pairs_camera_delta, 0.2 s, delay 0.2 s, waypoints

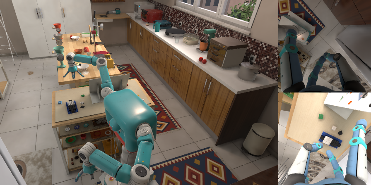R -631 -146 1805, -4 83 55, 11 56 -82, 16, tips 0 -15 123, 92 0 112, 0 15 123, -93 0 111. L -270 478 1065, -3 83 55, 37 52 -77, 0, tips 0 5 123, 87 0 116, 0 -5 122, -86 0 116. Base. Camera 1202, 4 -83 -56

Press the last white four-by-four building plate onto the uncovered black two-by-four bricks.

R: position x=+1 y=-2 z=+1 rotation rx=+0.4 ry=-0.2 rz=-0.3 grip=+1 thumb thumb_x=+0 thumb_y=+0 thumb_z=+0 index index_x=+4 index_y=+0 index_z=-4 middle middle_x=+0 middle_y=+0 middle_z=+0 ring ring_x=-3 ring_y=+0 ring_z=-4 | L: position x=-1 y=-1 z=+1 rotation rx=+0.1 ry=+0.1 rz=+0.1 thumb thumb_x=+0 thumb_y=-2 thumb_z=-2 index index_x=-1 index_y=+0 index_z=+0 middle middle_x=+0 middle_y=+4 middle_z=-2 ring ring_x=+0 ring_y=+0 ring_z=+0 | base forward=+2 left=+1 turn_left=-0.8
